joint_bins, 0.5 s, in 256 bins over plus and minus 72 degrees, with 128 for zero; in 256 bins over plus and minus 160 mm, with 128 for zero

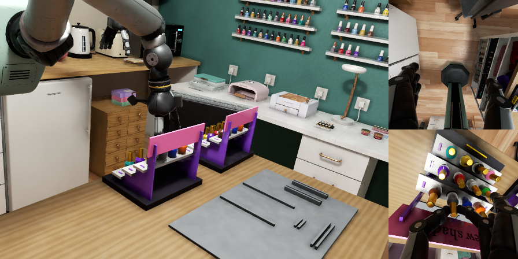R joints 40 133 -51 138 -62 10 83, 249 -539 1023, 11 -14 -98, 88 47 4, 9, tips 0 -14 144, 23 78 145, 0 13 146, -23 79 145. L joints 135 7 -128 77 -71 49 -116, 585 79 1158, 0 0 -100, 0 -100 0, 126, tips 0 76 145, 23 -74 147, 0 -74 147, -23 -74 147. Torso joints 732. Base. Camera -437 -1116 1397, 77 54 -34, 61 -78 14

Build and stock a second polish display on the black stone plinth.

128 127 126 128 129 125 128 0 128 128 128 128 128 128 128 128 128 128 128 128 128 128 128 128 128 128 128 255 128 128 128 128 128 128 128 128 128 128 128 128 128 128 128 128
